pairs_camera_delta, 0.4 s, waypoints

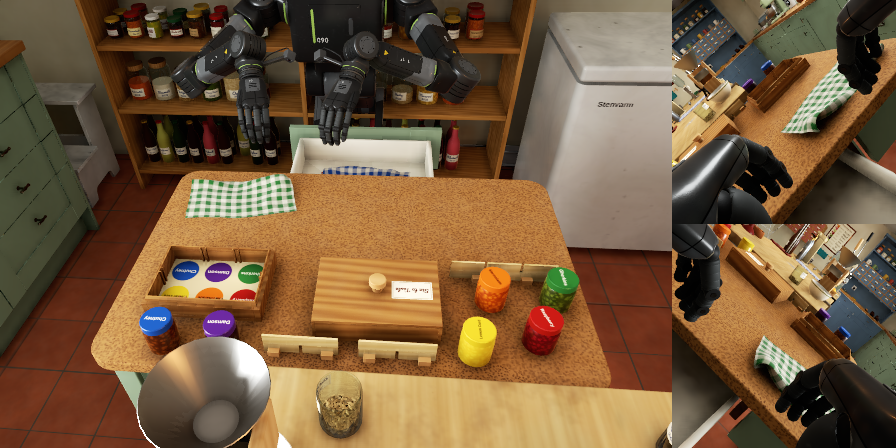R -178 -224 1279, 7 89 46, 13 44 -89, 39, tips 15 20 124, 21 74 125, 4 74 125, -13 76 122, -28 77 109. L -9 -217 1263, -6 88 47, 42 -41 81, 40, tips 15 -19 124, 21 -74 125, 4 -75 125, -12 -75 122, -28 -77 109. Base. Camera 1590, -3 -75 -66

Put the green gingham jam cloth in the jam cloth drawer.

R: position x=-127 y=+68 z=-52 rotation rx=-9.8 ry=+2.8 rz=+0.5 grip=-1 thumb thumb_x=+0 thumb_y=+0 thumb_z=+0 index index_x=+0 index_y=-1 index_z=+0 middle middle_x=+0 middle_y=+0 middle_z=+0 ring ring_x=+0 ring_y=+0 ring_z=+0 little little_x=+0 little_y=+0 little_z=+0 | L: position x=-138 y=+69 z=-50 rotation rx=-9.3 ry=-1.8 rz=+4.1 grip=+1 thumb thumb_x=+0 thumb_y=+0 thumb_z=+0 index index_x=+0 index_y=+0 index_z=+0 middle middle_x=+0 middle_y=+1 middle_z=+0 ring ring_x=+0 ring_y=+0 ring_z=+0 little little_x=+0 little_y=+0 little_z=+0 | base forward=+0 left=+0 turn_left=+0.0
